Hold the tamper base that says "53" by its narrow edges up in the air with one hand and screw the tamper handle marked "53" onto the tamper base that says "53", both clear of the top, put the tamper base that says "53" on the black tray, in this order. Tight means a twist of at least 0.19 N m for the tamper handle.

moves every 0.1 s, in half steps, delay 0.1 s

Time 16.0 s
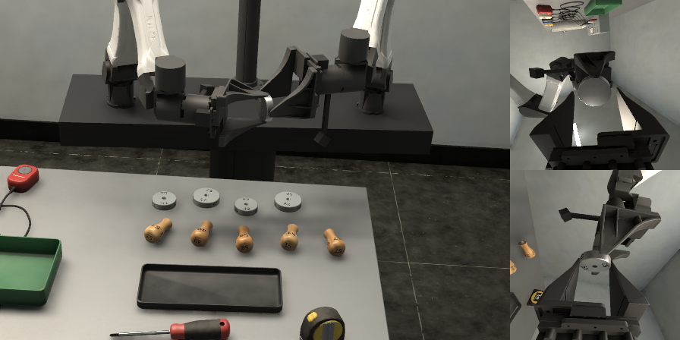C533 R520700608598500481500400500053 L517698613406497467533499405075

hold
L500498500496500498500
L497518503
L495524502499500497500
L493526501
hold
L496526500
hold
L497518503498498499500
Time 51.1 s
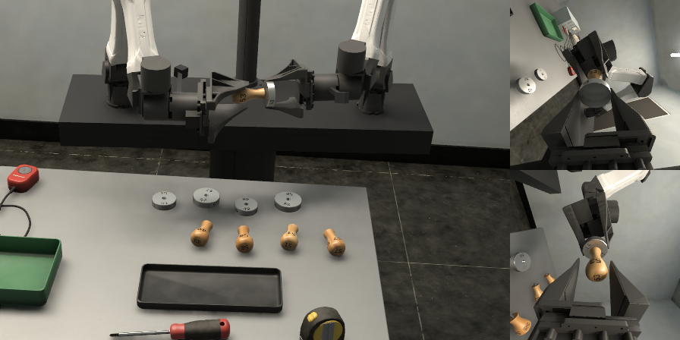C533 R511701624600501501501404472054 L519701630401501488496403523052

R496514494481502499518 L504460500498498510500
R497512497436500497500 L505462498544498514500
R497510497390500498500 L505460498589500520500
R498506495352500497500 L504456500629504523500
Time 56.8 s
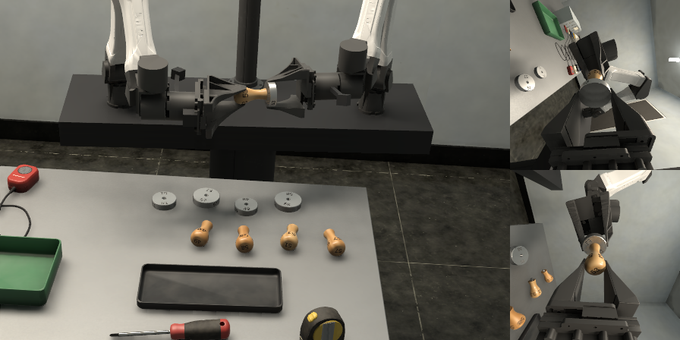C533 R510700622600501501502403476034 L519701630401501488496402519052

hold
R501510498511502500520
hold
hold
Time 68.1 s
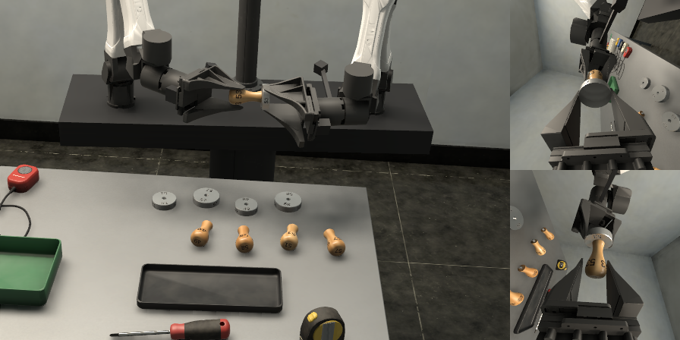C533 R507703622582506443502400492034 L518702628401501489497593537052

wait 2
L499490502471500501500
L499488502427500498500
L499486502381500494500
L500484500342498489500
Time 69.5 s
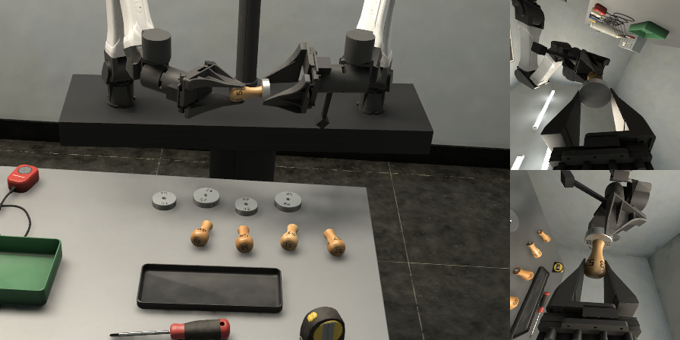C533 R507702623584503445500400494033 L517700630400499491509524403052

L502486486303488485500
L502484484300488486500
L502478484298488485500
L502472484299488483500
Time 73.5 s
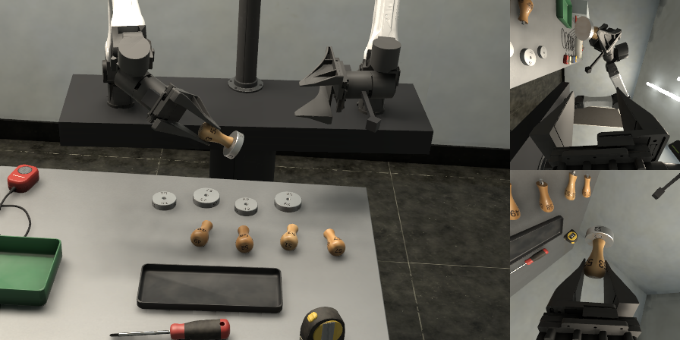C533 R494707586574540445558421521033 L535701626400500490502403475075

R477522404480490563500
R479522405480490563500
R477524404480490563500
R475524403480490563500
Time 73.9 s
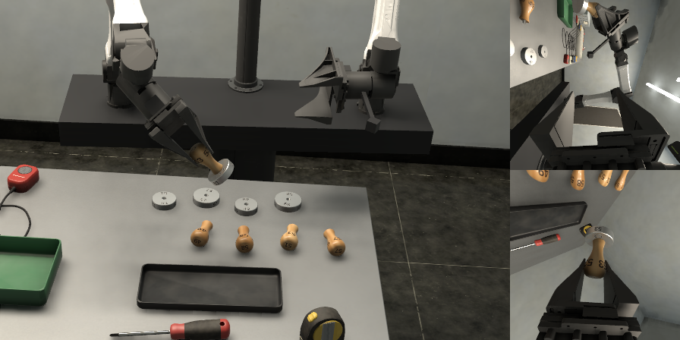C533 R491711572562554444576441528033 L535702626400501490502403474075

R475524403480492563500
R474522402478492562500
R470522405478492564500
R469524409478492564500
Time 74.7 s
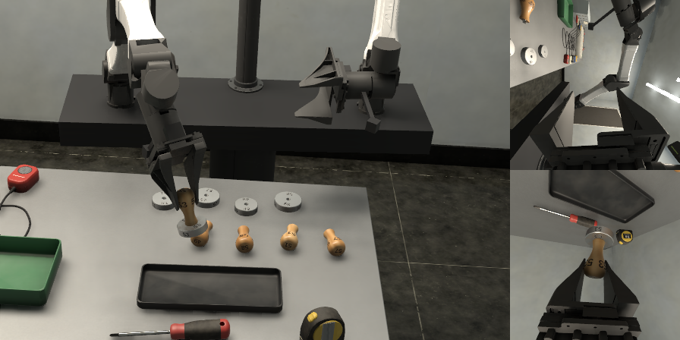C533 R484721548532571437592492537033 L535702626400501490502403474075

R487502473476496536500
R491480479478498526500
R497460475477498514500
hold
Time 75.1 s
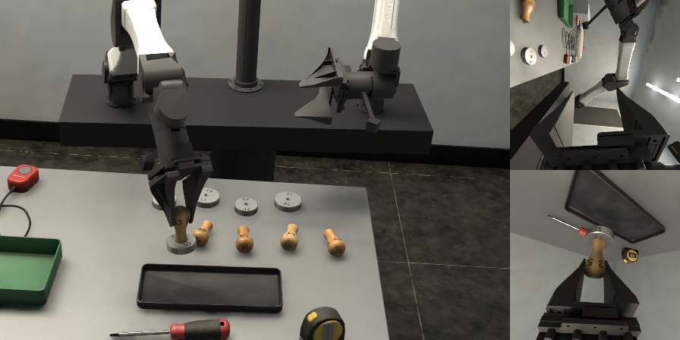C533 R482725548522573436592507539033 L535702626400501490502403474075

hold
hold
R506448474
hold
hold
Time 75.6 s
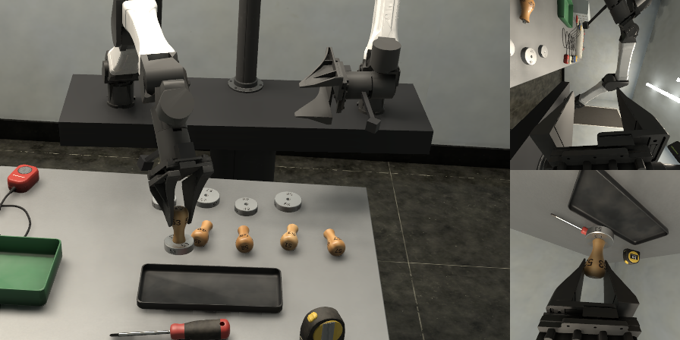C533 R482725548521573435592509539033 L535702626400501490502403474075

R504476474486498496500
R501500472491498496500
R499512467
R498524462492498494500
R500538459
R499546456493496495500
R498550458495498496500
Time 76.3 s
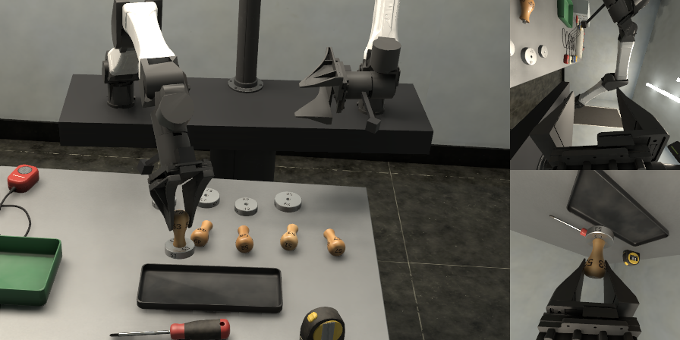C533 R481729547521574436592508539033 L535702626400501490502403474075

R497550460495496496500
R502542460493496495500
R504536460492496494500
R504534465491496496500
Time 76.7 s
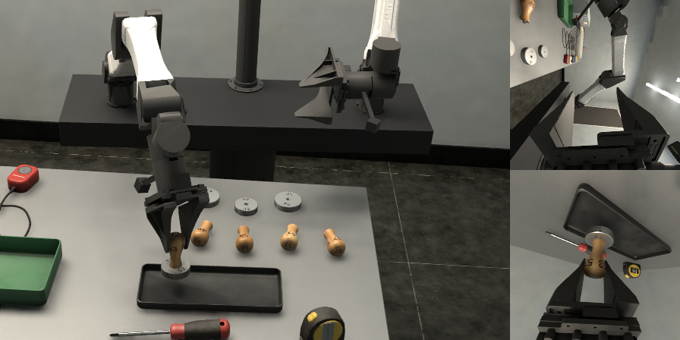C533 R480742546520579441592506539033 L535702626400501490502403474075

R502534470491496496500
R502528470
R503522471
R502528475491498496500
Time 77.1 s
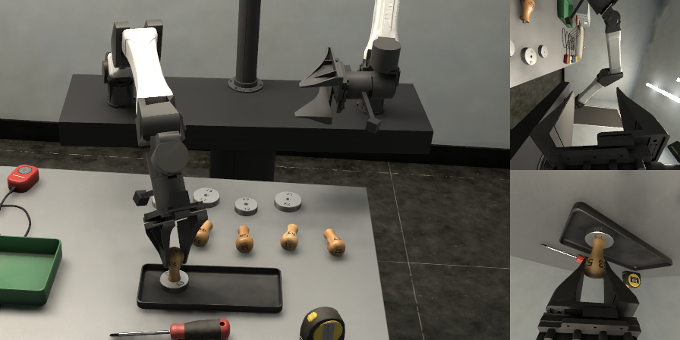C533 R480747546521579442592505540033 L535702626400501490502403474075

R502528479
hold
hold
hold
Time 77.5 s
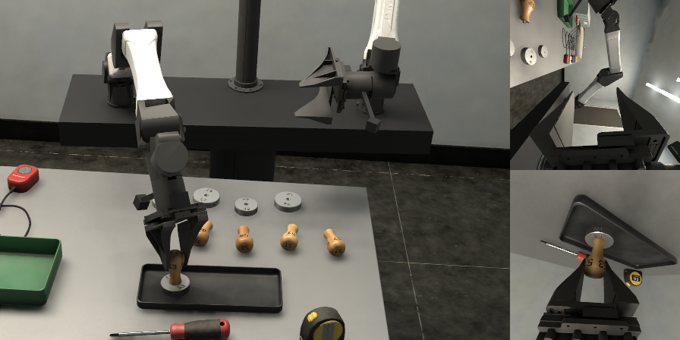C533 R480747544521577440592505540033 L535702626400501490502403474075

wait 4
R500536489
R500544489
R500550489 L502496494
R499554491
R499556497
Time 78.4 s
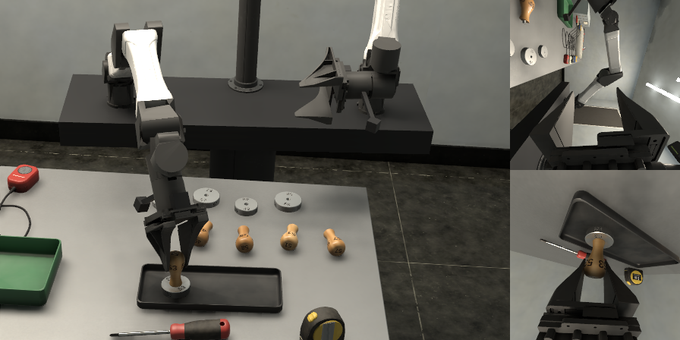C533 R480747543522576438592506540033 L535702626400501490502403474075

R498556499504498502533
R497554503504498502500
hold
R495548507
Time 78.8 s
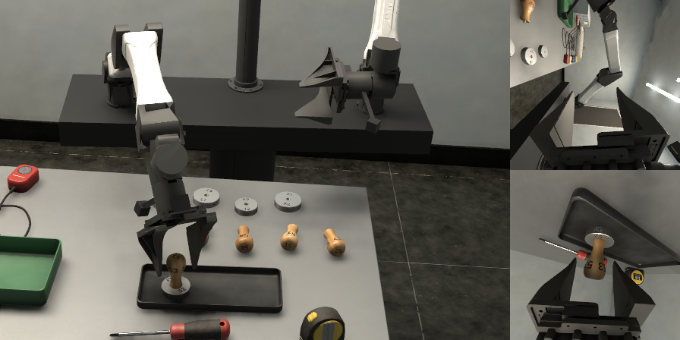C533 R481749543522575438592506540066 L535702626400501490502403474075

R496534505
R495492513
R493448523506496500500
R489422532
R486392538
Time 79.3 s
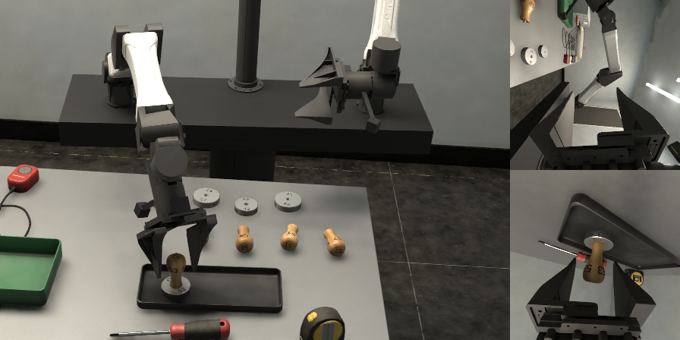C533 R480750544522576439592506540066 L535702626400501490502403474075

R490348528496496498500
R492314518486496496500
R491312516
R492326520484498496500
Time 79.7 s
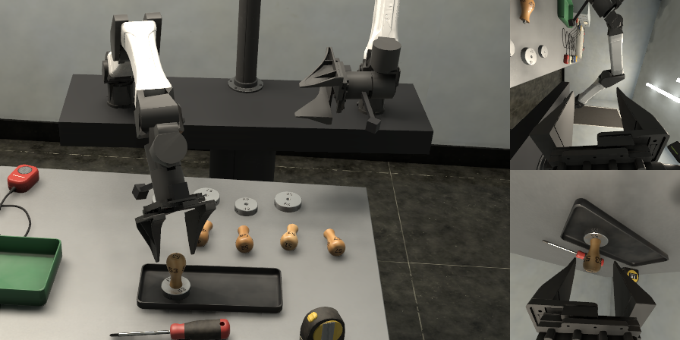C533 R479741548522579442591505540066 L535702626400501490502403474075

R491360522
R491400527
R493434523
hold
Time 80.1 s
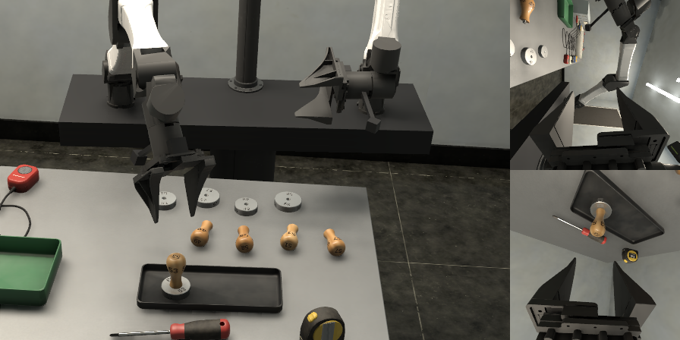C533 R479722549523574437591506540066 L535702626400501490502403474075

hold
hold
hold
hold
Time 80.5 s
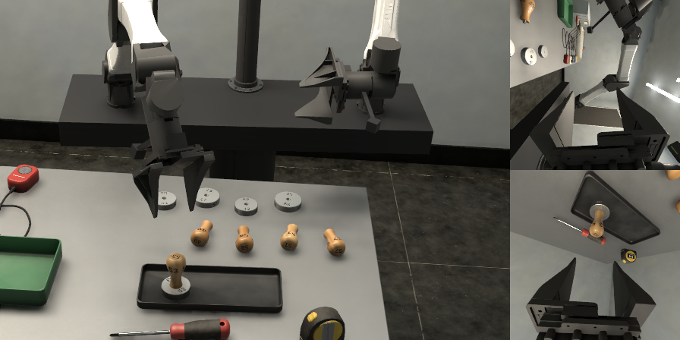C533 R478722551522576439591505540066 L535702626400501490502403474075

hold
hold
hold
hold
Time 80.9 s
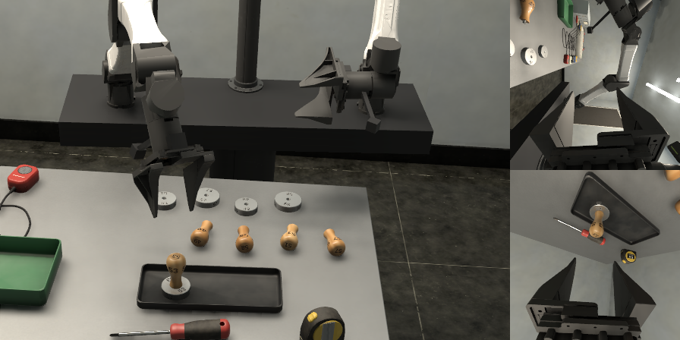C533 R478722551522576439591505540066 L535702625400501490502403474075

hold
hold
hold
hold
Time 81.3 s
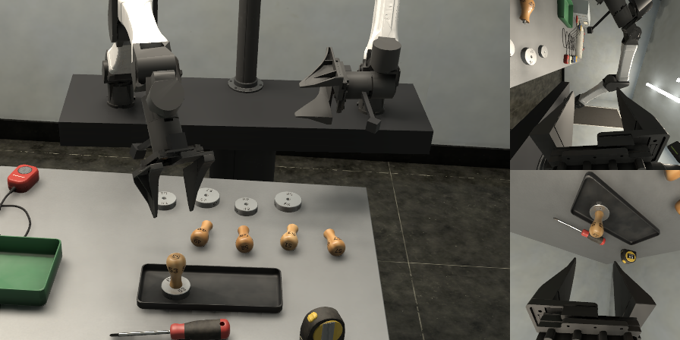C533 R478722551522576439591505540066 L535702625400501490502403474075

done
